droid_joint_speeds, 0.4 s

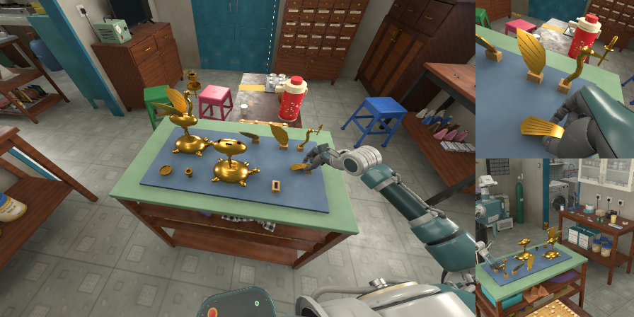R joints -8 62 4 108 57 -51 42, 503 -359 46, 14 37 -92, 94 -33 1, 7, tips 15 31 124, 15 63 125, 6 44 73, -10 40 65, -21 39 59. Torso joints 648. Base. Camera 128 -19 586, 64 -11 -76, -18 -98 0

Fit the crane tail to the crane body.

[0.11, 0.14, 0.08, 0.18, 0.08, -0.23, 0.18, 1.00, 0.001, 0.017, -0.010, 0.005, -0.021, -0.012, 0.000, 0.001, -0.006, 0.000, 0.000, -0.006, 0.001, -0.001, -0.005, 0.000, 0.000, 0.000, 0.000]
